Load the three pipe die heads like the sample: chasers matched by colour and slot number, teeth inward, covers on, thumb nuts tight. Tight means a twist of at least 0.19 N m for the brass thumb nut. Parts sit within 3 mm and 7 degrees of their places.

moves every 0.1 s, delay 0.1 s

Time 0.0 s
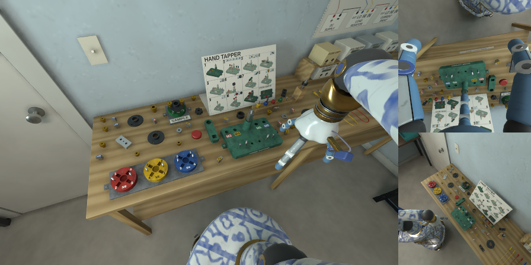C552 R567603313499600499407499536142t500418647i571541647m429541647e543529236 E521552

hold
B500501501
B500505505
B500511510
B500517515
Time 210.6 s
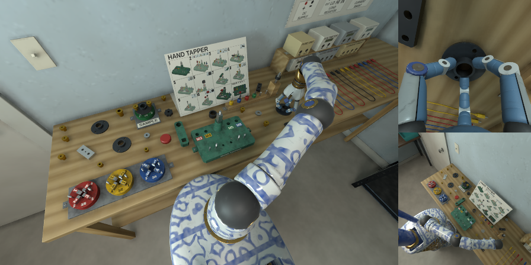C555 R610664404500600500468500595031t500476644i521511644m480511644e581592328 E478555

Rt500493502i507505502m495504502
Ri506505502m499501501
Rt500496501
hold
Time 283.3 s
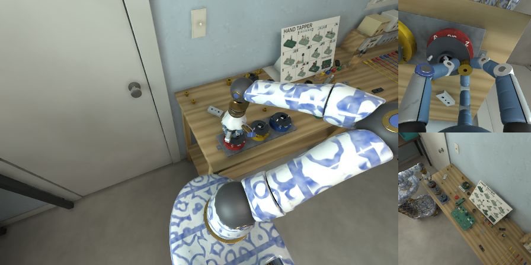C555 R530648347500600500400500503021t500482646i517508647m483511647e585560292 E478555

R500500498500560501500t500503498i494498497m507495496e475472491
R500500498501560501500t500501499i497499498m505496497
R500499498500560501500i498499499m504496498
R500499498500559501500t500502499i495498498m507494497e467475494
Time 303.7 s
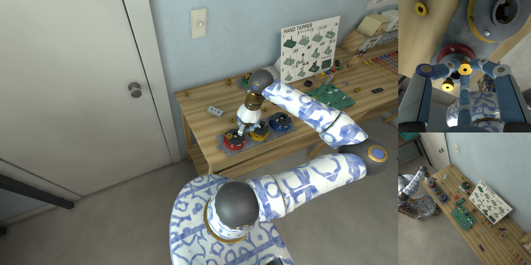C555 R545646354500600499547500412018t500484646i515510646m485509647e601594296 E478555

R498503501
R499503501501503500500t500518490m529486481
R500502501501523500500
R500500501501546500500e498487496
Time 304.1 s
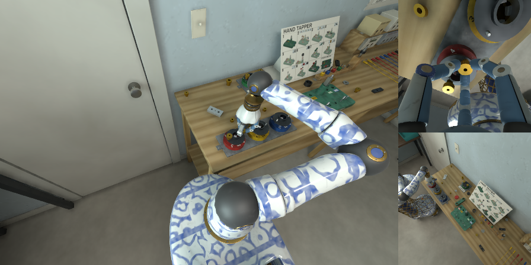C555 R544648354500600500542500409018t500484646i515510647m486510647e600595296 E478555

R500500501500557500500
R501500501500559501500e496482495
R501500500501559501500
R501500500501559500500e495481494
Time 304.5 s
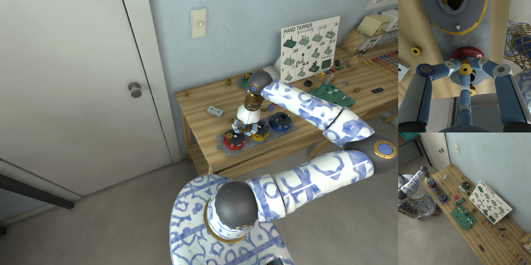C555 R545648355500600500463500407018t500484646i515509647m486510647e599588295 E478555

R501500500501559500500
R501500500501558501500
R501500499501558501500e492478493
R501500499500559501500i471487481m527485482
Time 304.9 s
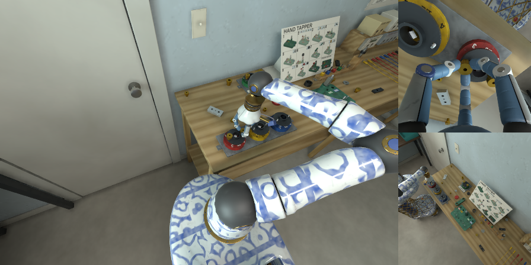C555 R545648354500600500405500468018t500484646i515509647m486510647e597578292 E478555

R501500499500558501500e489477495
R501500499500558500500
R501500498500558500500e486476495
R500500498501559500500
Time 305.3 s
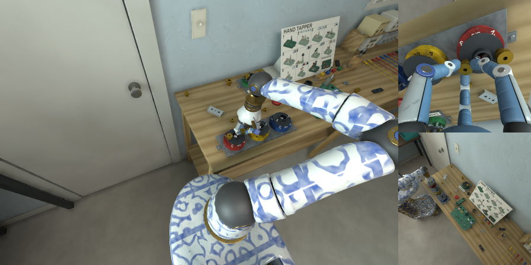C555 R545648354500600500409500542018t500484646i515510647m486509647e592568289 E478555

R500500498501559501500e482475495
R500500498500558501500
R500500498500558501500e479476498
R499500498500558500500
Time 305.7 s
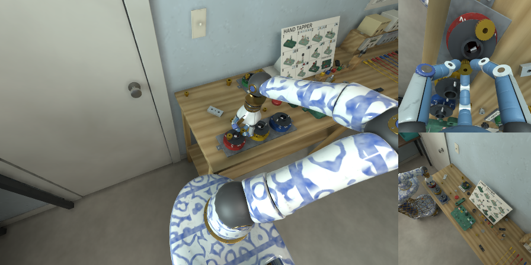C555 R545648354500600500483500599018t500484645i514510647m485509647e584557287 E478555

R499500498500558501500e474476499
R499500498500558501500
R499500499500559501500e471478501
R498500499500559500500e471480502
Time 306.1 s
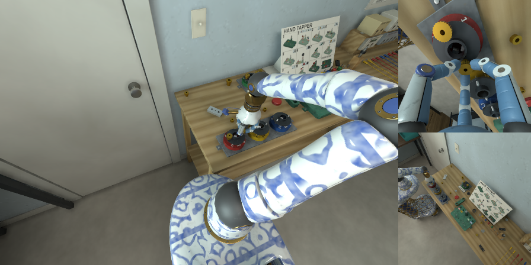C555 R544648354500600500564500577018t500485645i515510647m486510647e573547287 E478555

R498500499500558500500
R498500499500558501500e470483503
R499500500501558501500e473486503
R499500500501558501500
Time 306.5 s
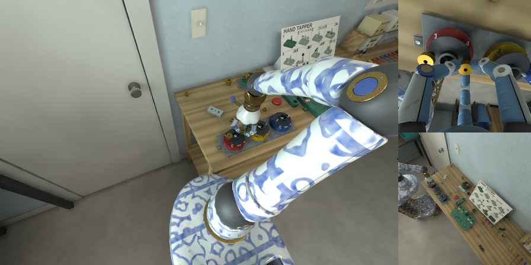C555 R544648354500600500600500501018t500484645i515510647m486510647e560539288 E478555

R499500500500559500500t500517491i471486480m528485481e476491504
R499500500500559500500
R499500500501558501500
R499500500501554501500
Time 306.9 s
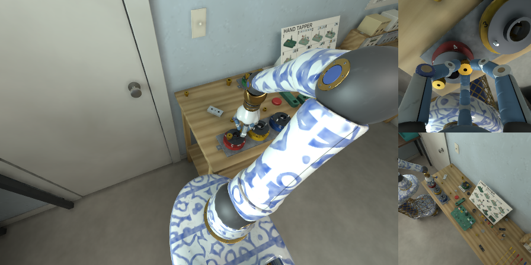C555 R544648354500600500565500424018t500484646i515510647m486509647e550535290 E478555

R499500500500534500500
R499500500500513500500
hold
hold
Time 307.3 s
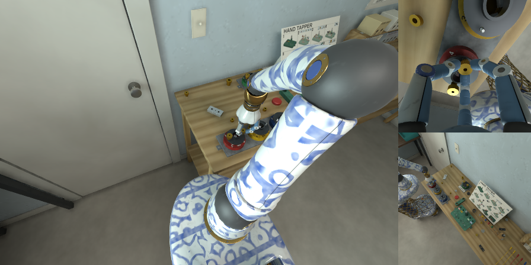C555 R544648354500600500529500404018t500484646i515510647m486509647e544533291 E478555

Rt500513494i477489487m522489487e496498501
R499499500500498500500t500504498i492496496m508496496
R499498500500496500500t500499500i501500500m499500500
R499498500500494500500t500499500i501501500m499501500e495499500
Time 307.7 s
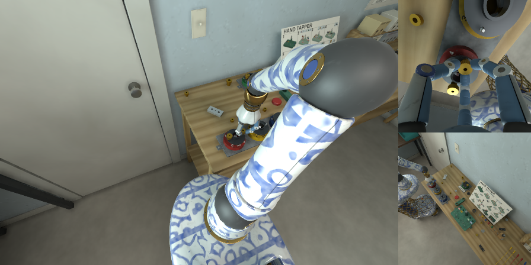C555 R544648354500600500530500404019t500484646i515510647m485509647e543533292 E478555

R499499500500488500500t500498500m499501500
R499499500500480500500t500498499i501501499m499501499
R499500499500464500500t500494500i504501499m495503500
R499500499499450499500t500494500i506501499m494503500e511503497
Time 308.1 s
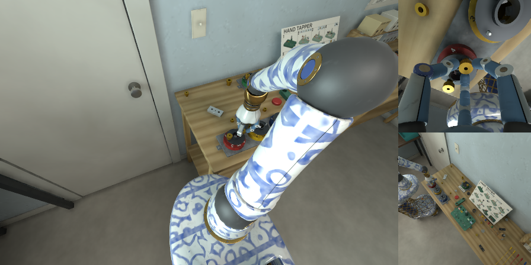C555 R544647354500600500552500414024t500481646i518513647m483510647e542533291 E478555

R500500499499444499500t500495501i506501499
R500500499499443500500i503500500
R500500499500442500500i500500501e519505496
R500500499500442500500t500499500i499500500
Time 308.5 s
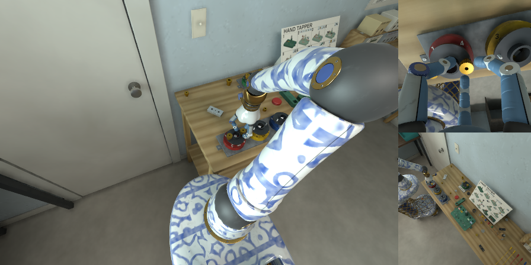C555 R544647354500600500598499480036t500475647i523513646m478513647e547534290 E478555

R501500498499442500500e525509495
R501500499499443500500
R502500500500443500500e529513496
R501500500500442500500
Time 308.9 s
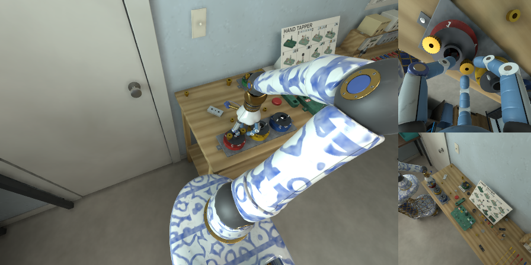C555 R544647353500600500585500552036t500474646i522513646m478513647e557537288 E478555

R501500500499442499500e531518497
R501500500499443499500
R502500500499443499500e531522499
R501500500500443500500
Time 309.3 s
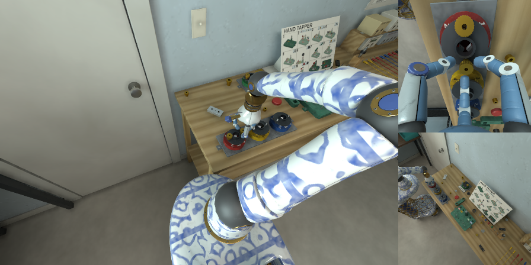C555 R545647353500600500516500599036t500474646i522513646m478513647e570544287 E478555

R501500501500443500500e528525501
R501500501499442499500
R500500501499442499500e523526504
R499500501500443499500
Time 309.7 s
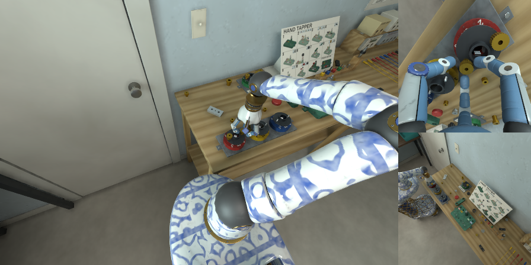C555 R545647354500600500428500569036t500474646i522513646m478513647e582555287 E478555

R500501501500443499500e519527505
R500501501499442499500
R499501502499442499500
R499501501500447499500e513524506
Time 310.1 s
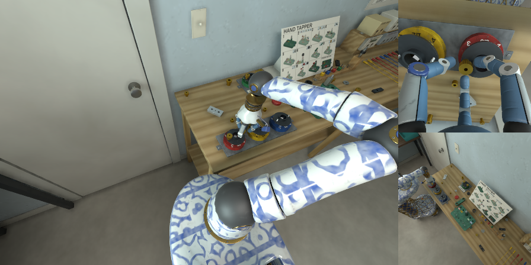C555 R545647354500600500400500491036t500474646i522513646m478513647e591566288 E478555

R499500500500466500500
R500500500
hold
hold
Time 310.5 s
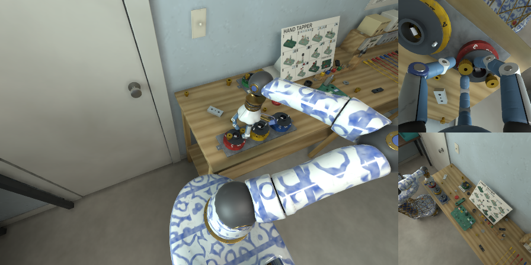C555 R545648354500600500412500452036t500474646i522513646m478513647e594573290 E478555

Rt500503500i499499500m503498499
Rt500505500i497498500m505497499
hold
Rt500505500i497498500m504497500
Ri497498500m503498500
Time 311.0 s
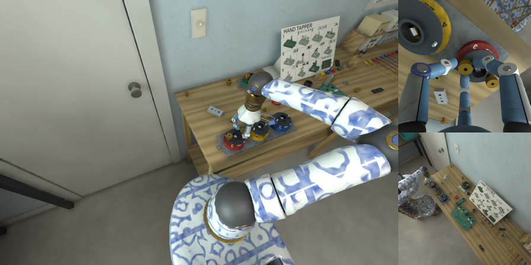C555 R545648354500600500412500453028t500478646i520512646m481511646e594573290 E478555

Ri497498500
Rt500502499i497498499m503498499
Rt500507496i491495495m510494495
R500500500500503500500t500508497i491494495
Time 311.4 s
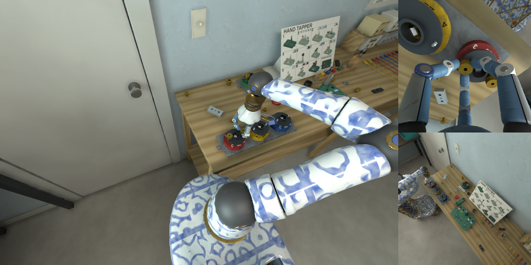C555 R545648354500600500412500453022t500482646i518510646m483509646e594573290 E478555

R501500500500523500500t500507497i490494495m511494494
R501500499500544500500t500510496i487492493m515492492
R501500498500554500500t500511495i485492492m515490491e487477495
R501500498500556500500t500512494i483492491m516489490
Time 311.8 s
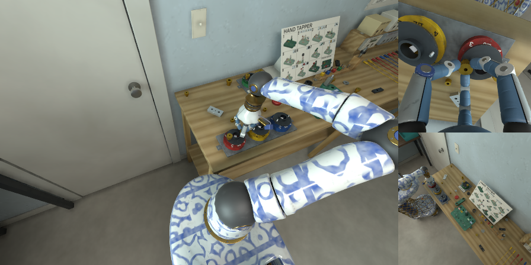C555 R545648354500600500400500493019t500484645i517509645m485510646e592568289 E478555

R500500498501557501500t500513493i482491490m518488489e484477495
R500500498501557501500
R500500498500557501500t500512494i482491490
R499500498500556501500e478476498
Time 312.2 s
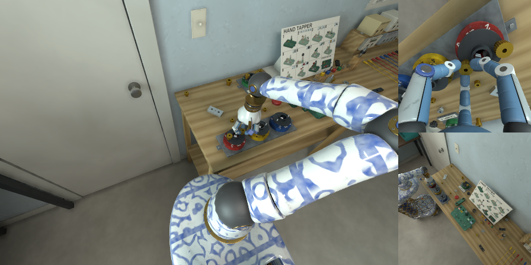C555 R545648354500600500428500569018t500485645i516509645m485510645e585558288 E478555

R499500498500556501500
R499500498500556501500e474477499
R499500498500557500500e472478500
R499500499501557500500
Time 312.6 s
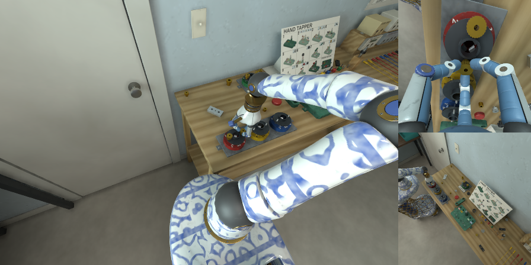C555 R545648353500600500503500600018t500485645i516510645m485510645e574548287 E478555

R499500499501556500500e471481502
R498500499501556501500
R498500499500556501500
R499500500500556501500e474488504
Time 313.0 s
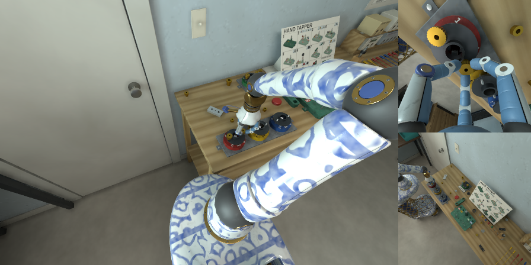C555 R544648353500600500576500565018t500485645i517509645m486510645e562540288 E478555

R499500500501556500500i481492490m517486489
R499500500501557500500e477491504
R499500501501557501500m515487489
R499500501501556501500
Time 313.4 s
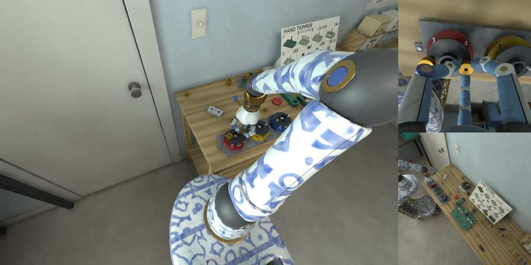C555 R544648354500600500599500488018t500485645i517510645m486510645e551535290 E478555

R499500501500556500500e485496504
R500500501500556500500
R500500500500556501500
R500500500501552500500i480492489m517487489e491498502
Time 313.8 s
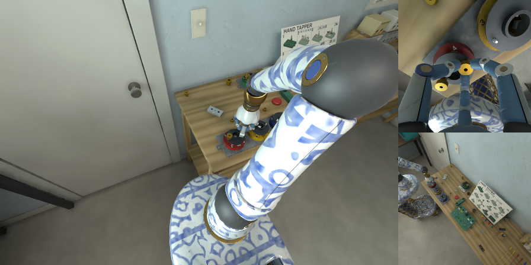C555 R544648354500600500558500418018t500484645i517509645m485509645e544533291 E478555

R500500500500533500500
R500500500500512500500t500513493m518487489
R499500500500502500500
hold
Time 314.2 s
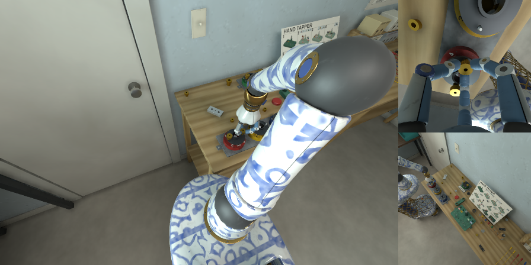C555 R544648354500600500521500402018t500484645i516510645m485509645e542533292 E478555

Rt500510495i485494492m514491492
R500499500t500503499i494498498m505497498
R500499500500498500500t500499500i501500500m499500500
R499498500500497500500t500499500i501501500m499500500
R499498500500495500500t500498500i501501500m499500500
R500499500500489500500t500498499i501501499m498501499
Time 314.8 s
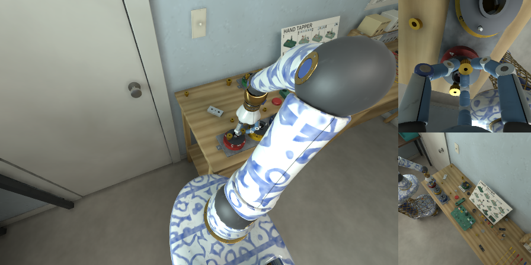C555 R544648355500600500523500403022t500483646i518510646m484510646e542533292 E478555

R500500499500480500500t500496499i502501499m497502499
R499500499500464500500t500497500m497502500
R499500499499450499500i502501500e510502497
R500500499499444499500t500498501i501501501m498501501
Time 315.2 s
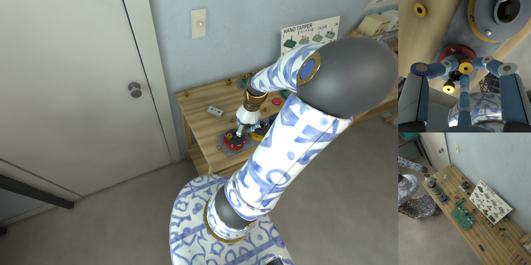C555 R544648354500600500552500415028t500479645i520512645m481511645e543533291 E478555

R501500499499443500500t500497501m498501501e516504496
R500500499500443500500t500497501i501500501m498501501
R500500499500443500500i501500501m498501501e520506495
R500500499499443500500t500498501
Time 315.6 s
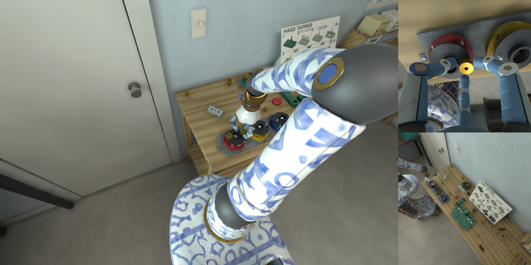C555 R544647354500600500598500482032t500476646i521513646m479512646e548534290 E478555

R501500499499443500500t500499500e525509496
R501500499500443500500t500499500e527512495
R501500499500443499500
R501500500500443499500e530517497
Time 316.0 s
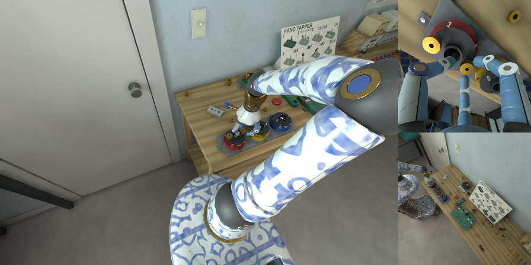C555 R544648353500600500578500562035t500475646i522513647m478512647e559538288 E478555

R501500500499443499500
R502500500499443500500e532522499
R501500501499443500500
R501500501499443499500e529524501
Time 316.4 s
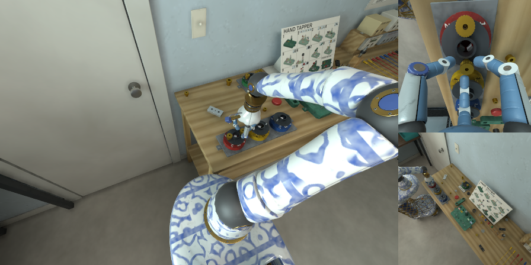C555 R545647353500600500505500600035t500474647i522513647m478512647e572546287 E478555

R501500501499443499500
R501500501500443499500
R500500501500444500500e522526503
R500500501499443499500
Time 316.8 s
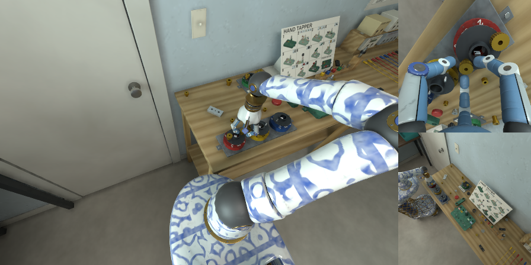C555 R545647354500600500436500577035t500474647i522513647m478512647e583556287 E478555

R500500502499443499500e518527506
R499501501499443499500
R499502501500447499500
R500501501500466500500e509515504
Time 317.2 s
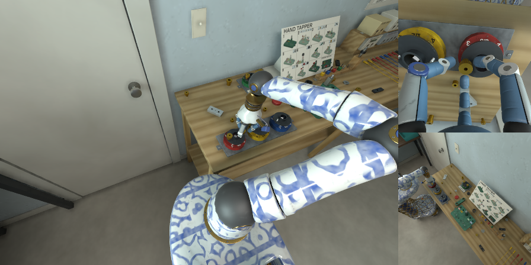C555 R545647354500600500400500493035t500474647i522513647m478512647e591567289 E478555

hold
hold
hold
Rt500503500i497499500m503499500
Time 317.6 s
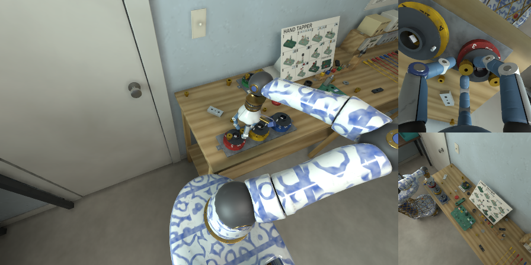C555 R545648354500600500407500463035t500474647i522513647m478512647e594572290 E478555

Rt500505500i496497500m505497500
Ri495497500
Rt500505500i495497500m504497500
Rt500504499i495497498m505497498
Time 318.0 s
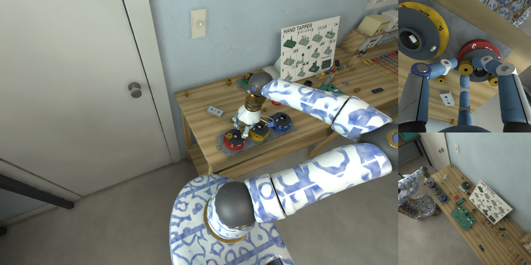C555 R545648354500600500407500464027t500478647i519511647m482510647e593571290 E478555

Rt500511495i485492492m515491492
R500500500500504500500t500517491i477487485m524487485
R500500499500524500500t500513493i480489488m520489488
R499500498501546500500t500510495i482491490m518491490e488480496
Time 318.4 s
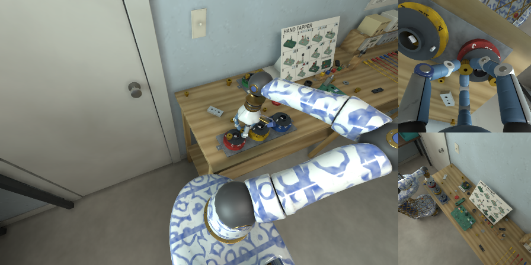C555 R545648354500600500406500466019t500484645i517508646m484508646e593571290 E478555

R499500498501557500500t500511495i480492489m519489488
R500500498500560501500t500512494i479493489m520489488
R500500498500561501500t500513493i479493488m521489487e481475496
R500500498500560501500
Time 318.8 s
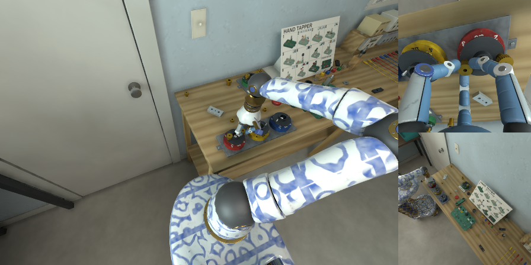C555 R545648354500600500408500540018t500484645i516507645m484508646e587561288 E478555

R499500498500560501500t500512494
R499499498501560501500t500512494i479491488m523488486e474474498
R499499498501560500500t500513494i477490487m524487485
R499500498500560501500i477490486m524487484e471477500
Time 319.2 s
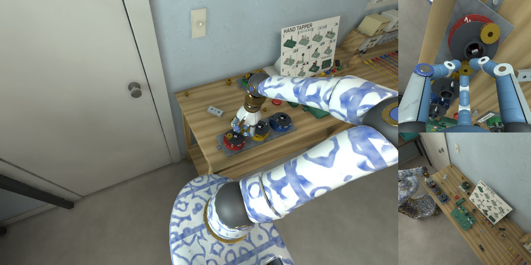C555 R545648353500600500473500596018t500485644i516508645m484509646e577550287 E478555

R498500499500560501500t500512494
R498499499500560501500t500511494i478491487m522487486e470481502
R498499499501560500500t500510495i478492488m520487487
R499500499501560501500t500509495i479493488m520488487e471485503
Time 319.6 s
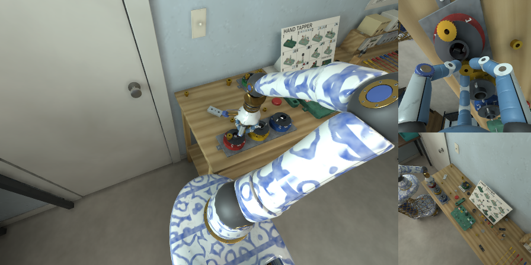C555 R544648353500600500558500582018t500486644i516508646m484510646e564541288 E478555

R499499499501560501500i479493489m519488488
R499499499500560501500t500509496e476491504
R499500500500560500500t500510495i477492487m520488488
R499500500500560501500t500511495i475491486m521487487
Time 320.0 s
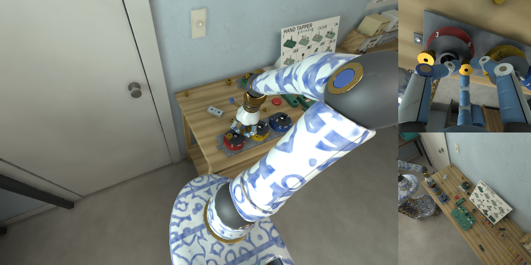C555 R544648354500600500600500507019t500485644i517509646m485509645e552535289 E478555

R499499500501560501500e483495503
R499499499501560500500i476492487m520488487
R499500499500560500500
R499500500500556501500t500511494i477493488m519491489e490498503
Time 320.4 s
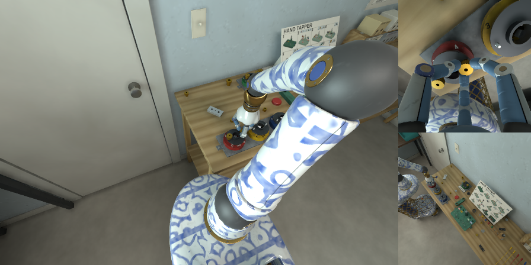C555 R544648354500600501569500427018t500484645i517509646m485508645e544533291 E478555

R499499499500536501500
R499499499t500510495i478493489
hold
R499500499500500500500
